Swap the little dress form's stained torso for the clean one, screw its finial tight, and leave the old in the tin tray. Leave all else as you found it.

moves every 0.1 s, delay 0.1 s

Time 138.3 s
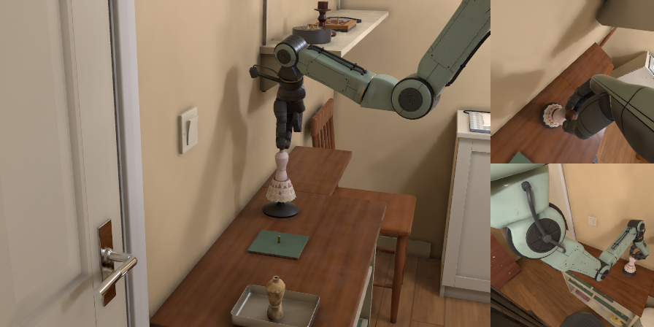C519 R525626672495594467514534593021t520534649i531575650m509574651r486552567e601582622

R498499500499464500500t500498500i500503500m500503500
R497499500500464501500t500494500i499508500m500508500r500498503
R497500499500464501500i499508500r500497507
R498500498500464501500t500497500i500504500r500497508
R498500498500465501500t501500500r500499507
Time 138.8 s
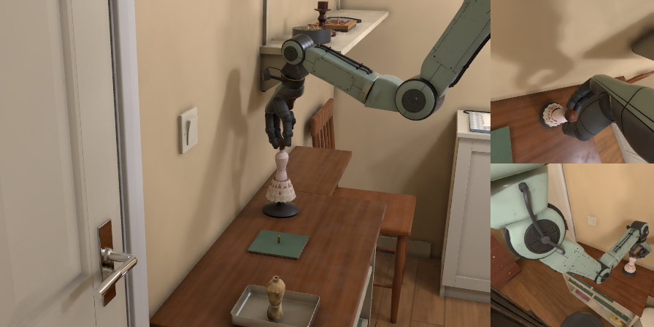C519 R525626672517594470456534583033t519530649i530583650m509582650r487550571e603583623

R499500499500465500500m500500499r500500505
R499500499500464500500
R499499499500464501500r500500502
R499500498500465500500
R500500497500465500500
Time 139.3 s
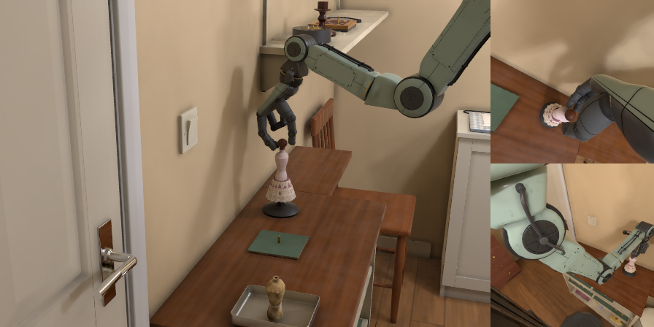C519 R524626672532594488413534535034t520529649i531583650m508583650r487549579e603582626

R500500498499465500500
R500500498499465500500
R500499498500464500500
R501500498500464500500
R501500498499465500500
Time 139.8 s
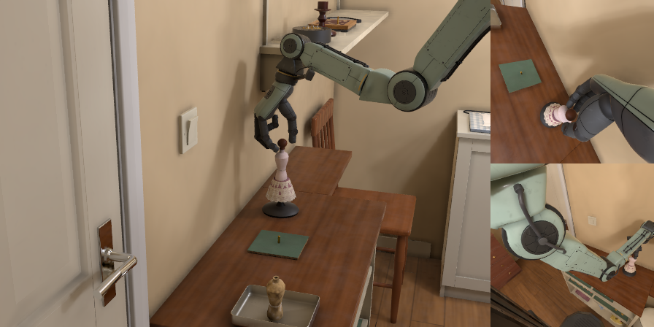C519 R524626672533594511410534472034t520529649i531583650m508583650r487549579e600579630

R501500498499465500500
R501499499500465500500
R502500498500465500500
R502500498500464499500
R502500499500464499500
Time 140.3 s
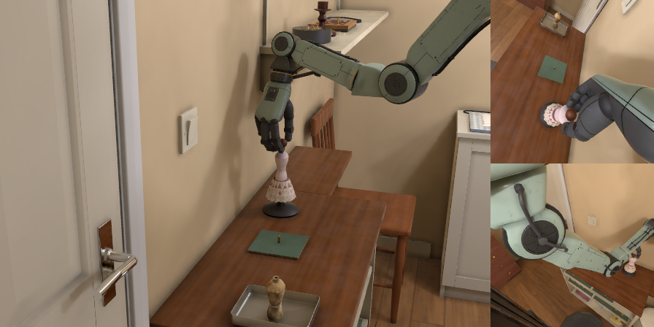C519 R524626671518594529448534422034t520529649i531583650m508583650r487549579e595575633

R502499500500465500500
R502499500500468500500
R501500500500480500500
R500500500500493499500
hold
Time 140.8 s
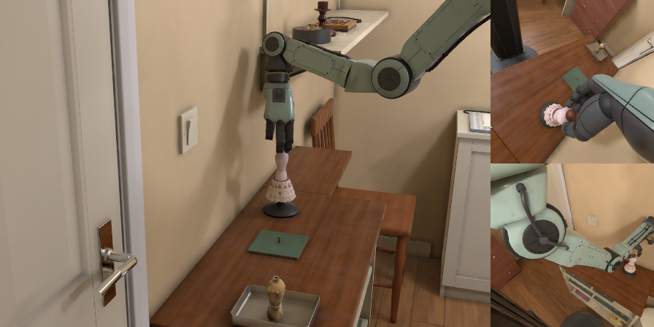C519 R525626671499594534500534406034t520529649i531583650m508583650r487549579e591572633

hold
Rt500502500i500497500m500499500
Rt500505500i500493500m500495500
Rt500508500i500491500m500492500
Rt500510500m500490500
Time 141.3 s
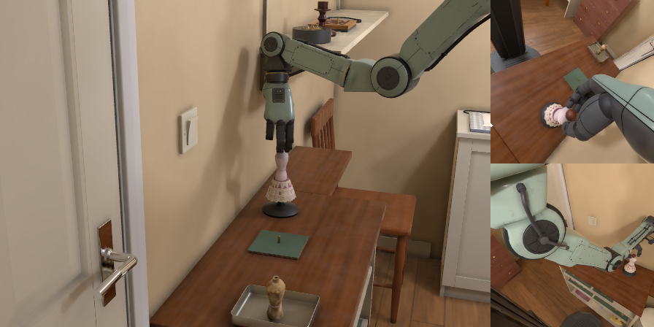C519 R525626671500594534501534406030t520531649i531580650m508581650r487549579e590572634

Rt500504500i500494499m500495500
Rt500501499i500497499m500499499
Rt500507497i499495498m499497498r500500498
Rt501513496i499493498m499495497r500500496
R500500500500503500500t501514496m499494497
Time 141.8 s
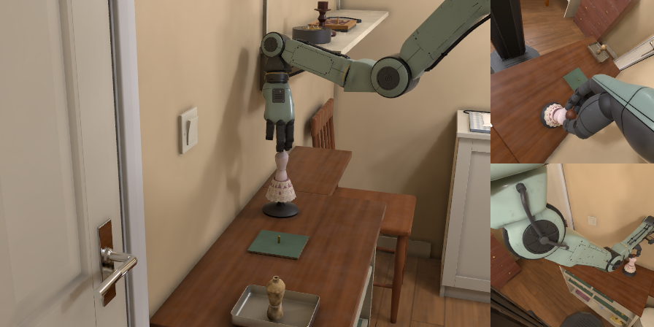C519 R525626671500594534501534406019t520536648i531574650m508576650r487549578e590572633

R499500500500516500500i499492498m500494498r500500497
R497500500500529501500r500500497
R497500500500535501500i498493498r500500497
R497501501500536500500r500501497
R498501502500536500500r500501497
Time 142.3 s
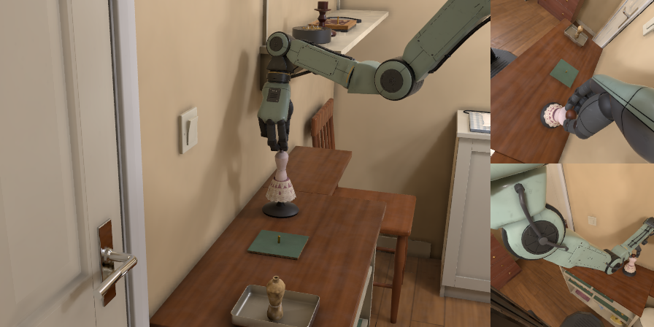C519 R524626671515594531461534415018t519537648i531573650m508575649r487549573e592573633

R498500502500536501500
R498500502500535501500r500501497
R498501502501536500500
R498501503501536500500
R499501503500536501500r500501499
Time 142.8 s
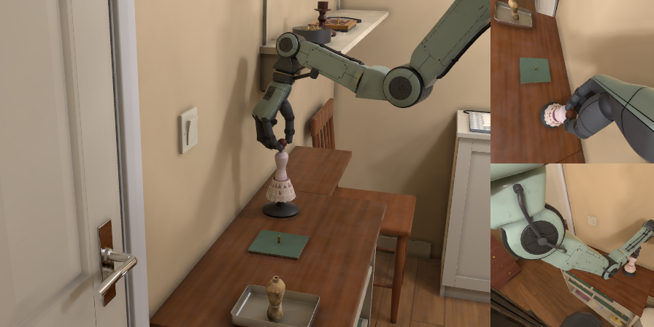C519 R524626671532594515415535460018t519537648i531573650m508575649r487551569e598577631

R499500503500536501500
R500500503500536500500
R500501503501535500500
R501501502501535500500
R501501502500536500500
